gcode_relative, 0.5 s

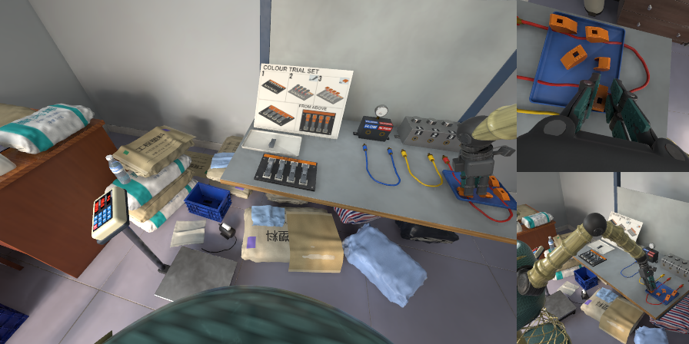R 721 -597 44, -5 -51 -86, -99 13 -2, 21. Head 13 45. Camera 130 18 546, 69 16 -70, 23 -97 0

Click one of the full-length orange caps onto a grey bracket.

G91 G1 X0.9 Y20.1 Z55.5 A0.0 B0.4 C2.4 S0.0
